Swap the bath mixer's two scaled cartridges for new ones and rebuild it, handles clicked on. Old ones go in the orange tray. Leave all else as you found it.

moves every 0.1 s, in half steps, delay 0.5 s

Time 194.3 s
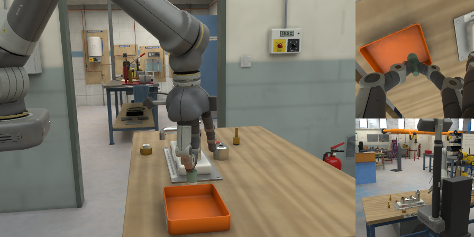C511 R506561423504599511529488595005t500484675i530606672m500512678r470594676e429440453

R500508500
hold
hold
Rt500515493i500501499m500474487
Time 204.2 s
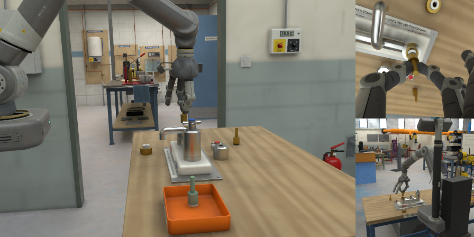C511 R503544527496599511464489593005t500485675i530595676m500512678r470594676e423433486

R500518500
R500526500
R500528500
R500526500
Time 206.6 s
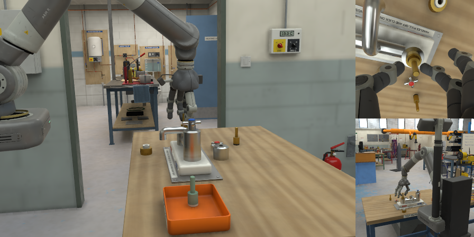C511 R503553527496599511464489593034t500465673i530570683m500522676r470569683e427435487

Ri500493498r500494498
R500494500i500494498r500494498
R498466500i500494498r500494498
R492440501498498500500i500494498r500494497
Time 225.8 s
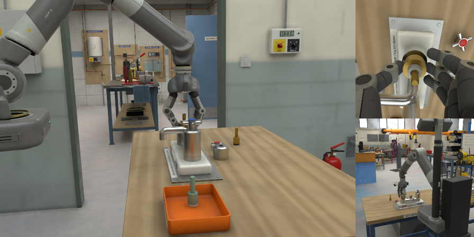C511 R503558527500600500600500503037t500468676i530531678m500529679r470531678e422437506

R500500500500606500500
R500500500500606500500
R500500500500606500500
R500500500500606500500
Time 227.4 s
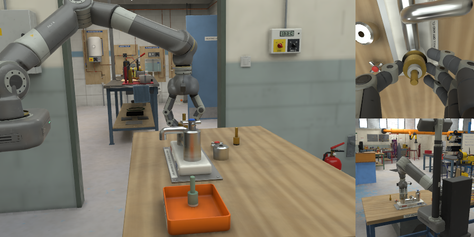C511 R503558527500600500401500516037t500468676i530531678m500529679r470531678e411456541

Rt500479499m500513500
Rt500478499m500513500
Rt500490500
Rt500503500m500500499
Rt500509500m500497499
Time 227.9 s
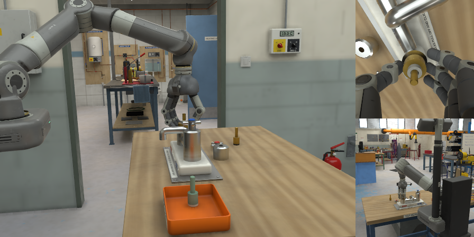C511 R503558527500600500406500534037t500468676i530531678m500529679r470531678e411459545

hold
Rt500506500
hold
hold
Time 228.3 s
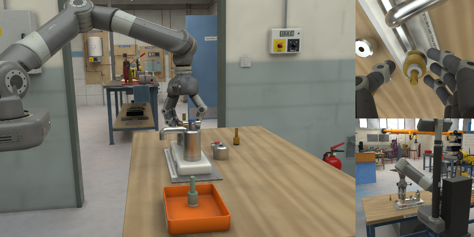C511 R503558527500600500406500534069t500449675i530531678m500541679r470531678e411459545

hold
R500500498500452500500
R500500498500402500500
R500498498500386500500
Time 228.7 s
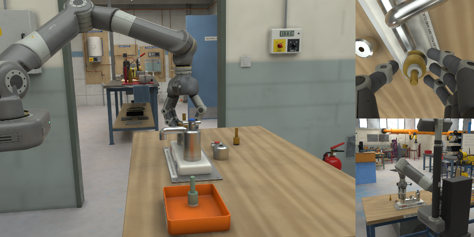C511 R503558527500600500406500534059t500457675i530531678m500539678r470531678e411459545

R500498500500386500500
R500498502500388500500
R500498500500388500500
R500500500502386500500
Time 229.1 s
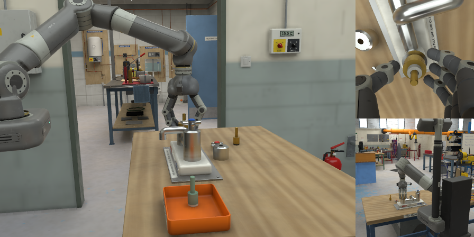C511 R503559527500600500400500508057t500459676i530531678m500539678r470531678e411457543

R500500500502386500500
R500500500500386500500
R500498500500388500500
R500498500500390500500
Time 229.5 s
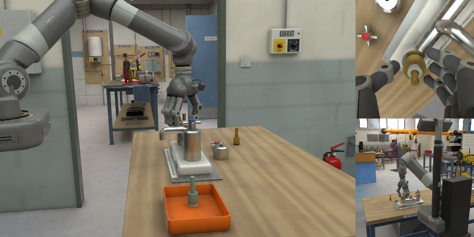C511 R503558527500600499431500428057t500459676i530531678m500539678r470531678e413448532

R500500498500390500500
R500500500500392500500
R500500500500392500500
R500500500500392500500
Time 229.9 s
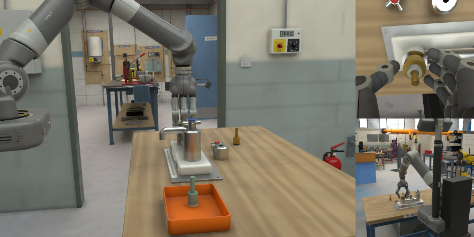C511 R503559527500600500512500401057t500459676i530531678m500539678r470531678e416442522

R500500500500392502500
R500500500500392502500e510496475
R500500500502392500500
R498500500502392500500
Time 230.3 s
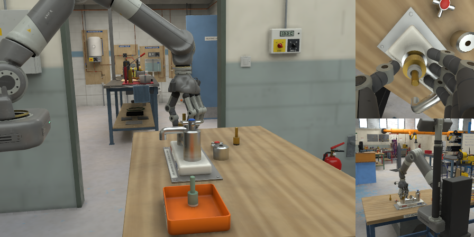C511 R503558527500600500583499444057t500459676i530531678m500539678r470531678e419439513

R500498498500392500500
R500500498500394500500
R500500500500396500500
R500500500500398500500
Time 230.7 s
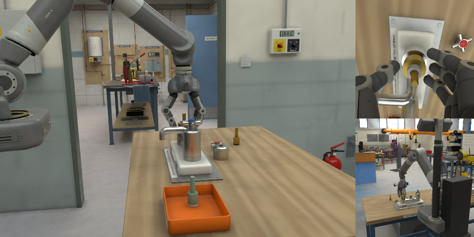C511 R503559528500600500597500526057t500459676i530531678m500539678r470531678e422438506

R500500500500396500500
R500500500500396500500
R500500500500398500500
R500500500500398500500
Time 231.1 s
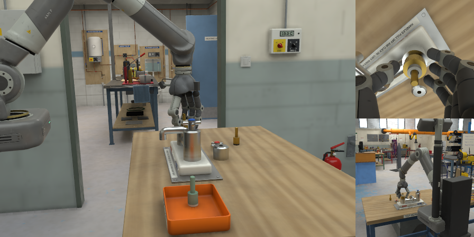C511 R503558527500600500546500589057t500459676i530531678m500539678r470531678e424437499

R500500500500396500500
R500500500500396500500e509502483
R500500500500398500500
R500500500500398500500
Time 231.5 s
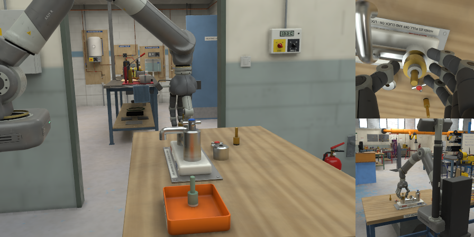C511 R503558527500600500467500595057t500459676i530531678m500539678r470531678e426437493

R500500500500420500500
R500500500500464500500
R500500500500492500500
hold
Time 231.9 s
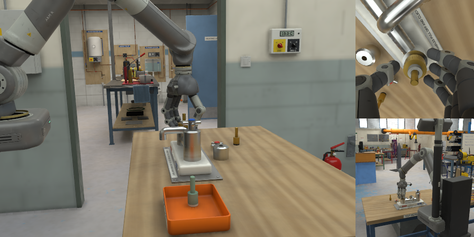C511 R503558527500600500409500542057t500459676i530531678m500539678r470531678e429437488

hold
Rt500510500m500488500
hold
Rm500488500
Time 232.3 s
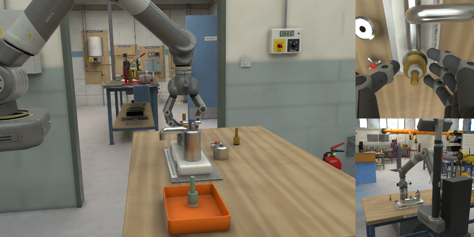C511 R503558527500600500400500496057t500459676i530531678m500539678r470531678e430438485

Rm500491500
Rt500503501m500487499
Rt500505501m500486498
Rt500507500m500484496
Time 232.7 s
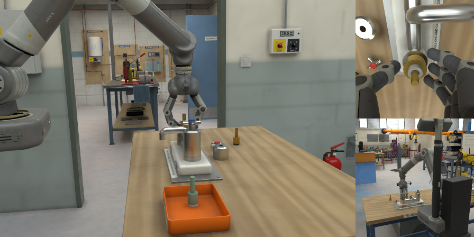C511 R503558527500600500400500497048t500463676i530531678m500534678r470531678e430438484

Rt500509499m500481494
R502502500t500510497
Rt500511496
hold
hold
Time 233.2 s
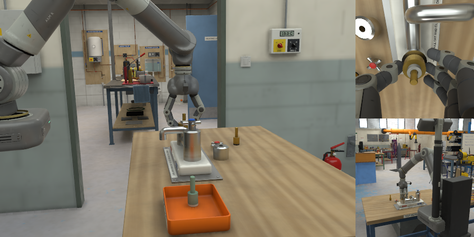C511 R503558527500600500400500497038t500467677i530531678m500528680r470531678e430438484

R502500500500546500500
R502500500500592500500
R502500500498606500500
R500500500498608498500
R500500500500608498500
R502500498500608500500
R502500498500608500500
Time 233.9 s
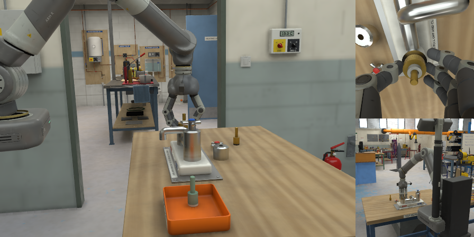C511 R503558527499600500402499521037t500468676i530531678m500529680r470531678e430438485

R500500498500608500500
R500500498498606500500
R500500498498606500500
R500500498500608500500
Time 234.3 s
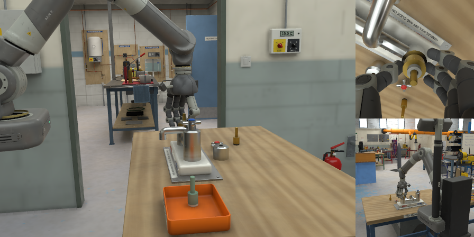C511 R503558527500600500450500587037t500468676i530531678m500528679r470531678e427437491

R500500498500608500500e487502534
R500500498498606500500
R500500498498606500500
R500500498500608500500
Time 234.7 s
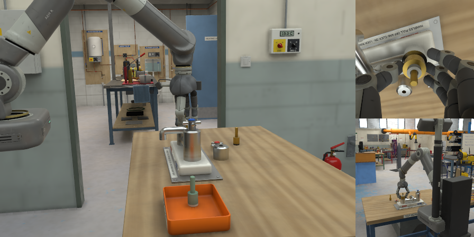C511 R503558528500600500530500595037t500468676i530531678m500528679r470531678e425437497

R498500498500606500500
R498500500500606500500
R498500500500606500500
R498500500500608500500
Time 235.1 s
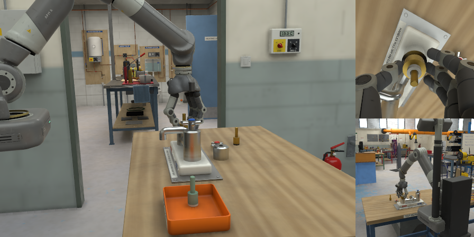C511 R503558527500600500591500542037t500468676i530531678m500528679r470531678e423437504

R500500500500606500500
R500500500500606500500
R500500500500606500500
R500500500500606500500
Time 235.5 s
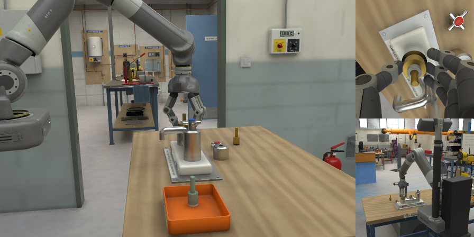C511 R503558527500600500592500460037t500468676i530531678m500528679r470531678e420438510

R500500500502608500500e487522545
R500500500500608500500
R500502502500606500500
R500500500500606500500
